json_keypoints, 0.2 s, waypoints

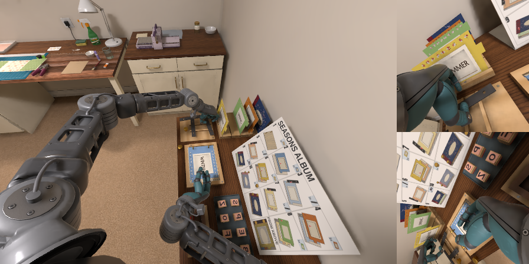R 370 203 100, 75 66 -4, 30 -40 -87, 19, tips 15 30 124, 24 64 126, 6 65 126, -10 40 66. L 618 412 17, 0 0 -100, -88 47 0, 17, tips 17 -25 106, 17 -69 107, 6 -44 74, -10 -41 66. Base. Head 48 55. Camera 209 54 686, 39 43 -82, 74 -67 0
{"right": {"points": [279.8, 124.0, 105.2, 363.7, 211.3, 116.9, 375.5, 195.6, 82.8], "thumb": [14.9, 29.8, 124.5], "index": [23.8, 63.7, 125.6], "middle": [6.1, 64.6, 125.6], "ring": [-10.2, 40.0, 66.1]}, "left": {"points": [617.5, 412.7, 137.0, 601.5, 420.7, 16.9, 633.9, 403.6, 17.1], "thumb": [16.8, -24.7, 106.2], "index": [17.2, -68.9, 107.3], "middle": [6.0, -43.7, 74.3], "ring": [-10.2, -40.7, 65.8]}, "base": [0.0, 0.0, 0.000], "head": [0.832, 0.953]}

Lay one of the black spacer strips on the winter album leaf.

{"right": {"points": [312.2, 109.0, 100.4, 379.4, 204.5, 134.8, 402.8, 190.2, 104.8], "thumb": [15.0, 29.1, 124.5], "index": [23.8, 64.3, 125.6], "middle": [6.1, 65.3, 125.6], "ring": [-10.2, 39.8, 65.6]}, "left": {"points": [617.9, 412.7, 138.4, 601.8, 421.0, 18.4, 634.2, 403.3, 18.5], "thumb": [17.1, -24.7, 106.3], "index": [17.2, -69.0, 107.3], "middle": [6.0, -44.0, 74.1], "ring": [-10.2, -40.7, 65.9]}, "base": [0.1, 0.0, 0.000]}
